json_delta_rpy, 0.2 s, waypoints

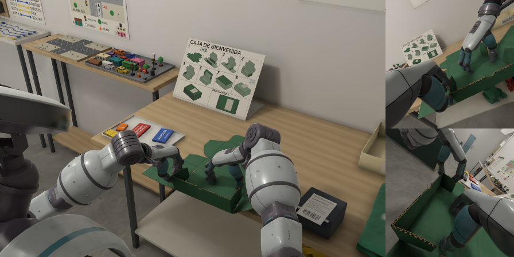R 809 -30 22, 2 0 -100, -3 100 0, 85, tips 21 5 153, 30 111 154, 6 111 154. L 715 121 47, 19 -12 -97, -98 -8 -18, 11, tips 21 -48 149, 29 -75 151, 6 -83 152. Base. Camera -97 -578 898, 68 51 -52, 60 -80 -1

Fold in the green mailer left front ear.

{"right": {"position": {"x": -0.4, "y": -0.1, "z": -15.0}, "rotation": {"roll": -0.5, "pitch": 0.4, "yaw": 0.0}, "grip": 0.72, "thumb": {"thumb_x": 0.6, "thumb_y": 1.1, "thumb_z": 0.4}, "index": {"index_x": -1.0, "index_y": 2.1, "index_z": 1.0}, "middle": {"middle_x": 0.0, "middle_y": 3.0, "middle_z": 2.0}}, "left": {"position": {"x": -2.9, "y": -26.8, "z": 2.7}, "rotation": {"roll": 3.0, "pitch": 5.2, "yaw": -0.4}, "grip": 0.00, "thumb": {"thumb_x": 3.0, "thumb_y": -9.0, "thumb_z": -2.0}, "index": {"index_x": 0.0, "index_y": 7.0, "index_z": -1.0}, "middle": {"middle_x": 0.0, "middle_y": 7.0, "middle_z": -1.0}}, "base": {"forward": -0.1, "left": -0.1, "turn_left": 0.0}}
